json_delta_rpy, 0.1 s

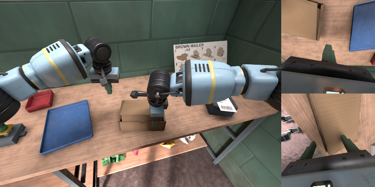R 523 -58 104, 22 0 -97, 97 1 22, 84. L 610 147 173, 14 1 -99, -2 100 0, 0. Base. Head 0 40. Camera 172 0 526, 77 0 -64, 0 -100 0

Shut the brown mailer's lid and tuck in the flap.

{"right": {"position": {"x": -2.7, "y": -0.1, "z": -4.2}, "rotation": {"roll": 0.0, "pitch": -0.5, "yaw": 0.1}, "grip": 0.87}}
